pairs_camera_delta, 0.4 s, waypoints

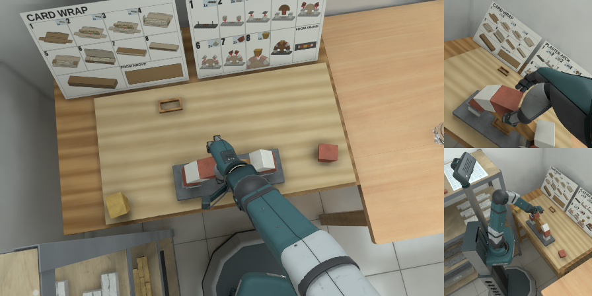R -17 41 870, -19 28 94, -22 -95 24, 64, tips 15 7 125, 21 86 126, 4 86 126. Base. Camera 1087, 1 -22 -98

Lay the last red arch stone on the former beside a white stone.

position x=+130 y=-29 z=-12 rotation rx=+2.2 ry=+6.9 rz=+7.8 grip=+2 thumb thumb_x=+1 thumb_y=-1 thumb_z=+0 index index_x=+0 index_y=+1 index_z=+0 middle middle_x=+0 middle_y=+2 middle_z=+0 | base forward=+0 left=+0 turn_left=+0.0
